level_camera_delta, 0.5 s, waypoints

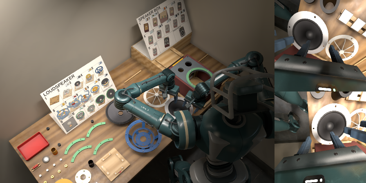R 305 1304 829, -14 99 9, -84 -17 51, 64. L 196 1312 897, 15 99 -9, -84 17 52, 64. Base. Camera 1430, 0 81 59, 100 0 0

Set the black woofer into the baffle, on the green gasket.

R500548500500501500500 L502541500 B500500500
